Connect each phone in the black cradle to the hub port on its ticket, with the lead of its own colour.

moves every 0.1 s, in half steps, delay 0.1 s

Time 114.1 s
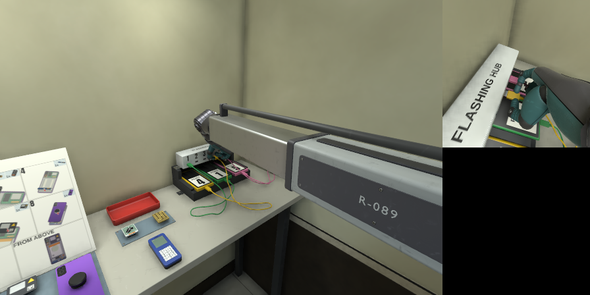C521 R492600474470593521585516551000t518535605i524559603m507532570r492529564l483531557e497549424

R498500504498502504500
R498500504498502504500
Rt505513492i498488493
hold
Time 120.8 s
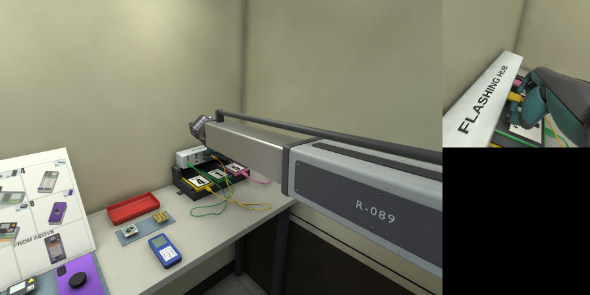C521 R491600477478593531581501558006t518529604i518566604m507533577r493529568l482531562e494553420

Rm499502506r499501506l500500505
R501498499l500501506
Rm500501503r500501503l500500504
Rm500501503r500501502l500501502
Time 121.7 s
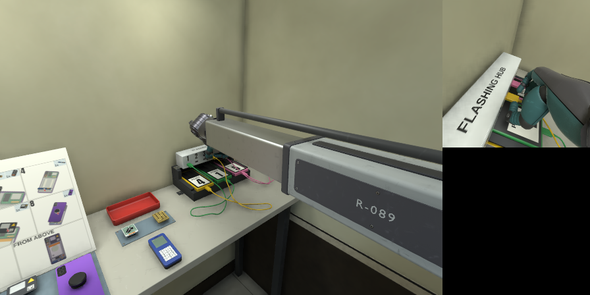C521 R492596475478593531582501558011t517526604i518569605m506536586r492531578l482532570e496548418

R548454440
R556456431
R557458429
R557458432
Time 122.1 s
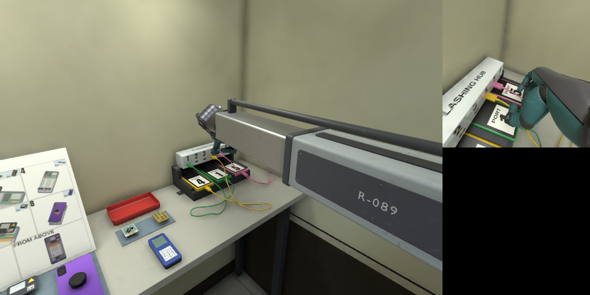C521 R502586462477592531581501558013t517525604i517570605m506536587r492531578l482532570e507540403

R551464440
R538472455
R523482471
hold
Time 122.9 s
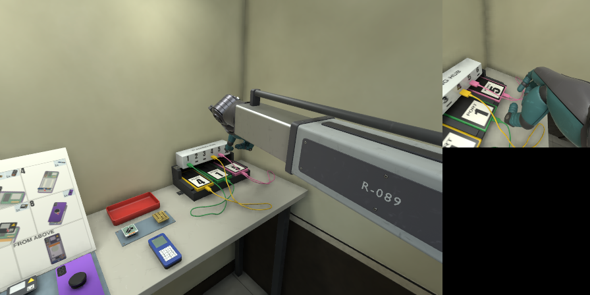C521 R512579449478593531582501558013t518525604i517570605m506536587r492531578l482532570e515535393

hold
hold
hold
hold
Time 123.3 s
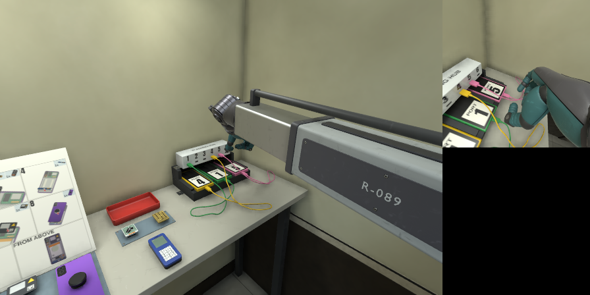C521 R512579449478593531582501558013t518525604i517570605m506536587r492531578l482532570e515535393

hold
hold
hold
hold
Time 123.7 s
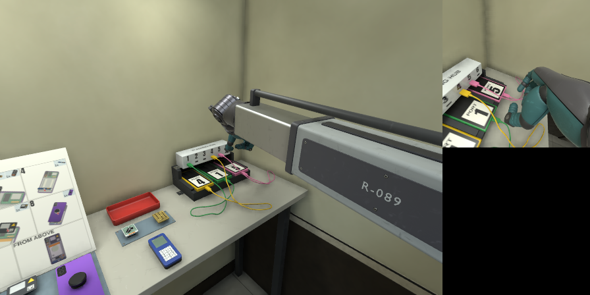C521 R512579449478593531582501558013t518525604i517570605m506536587r492531578l482532570e515535393

done
